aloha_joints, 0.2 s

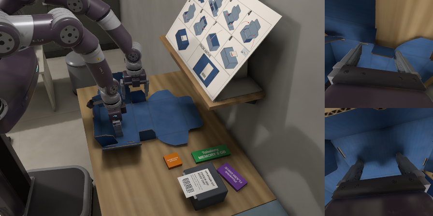R joints -25 47 39 78 -11 11 33, 431 -24 16, 10 1 -99, -6 100 0, 94. L joints -9 45 43 56 0 36 -76, 513 121 59, 0 0 -100, 100 9 0, 93. Torso joints 779. Base. Camera 461 -782 846, 14 71 -69, 99 -15 5
[-0.149, 0.793, 0.759, 0.969, 0.001, 0.621, -1.334, 0.99, -0.439, 0.812, 0.689, 1.360, -0.199, 0.188, 0.570, 1.00, 0.779, 0.000, 0.000, 0.000]

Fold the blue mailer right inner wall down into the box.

[-0.156, 0.685, 0.833, 1.008, 0.002, 0.622, -1.328, 0.98, -0.437, 0.837, 0.692, 1.349, -0.190, 0.160, 0.553, 1.00, 0.778, 0.000, 0.000, 0.000]
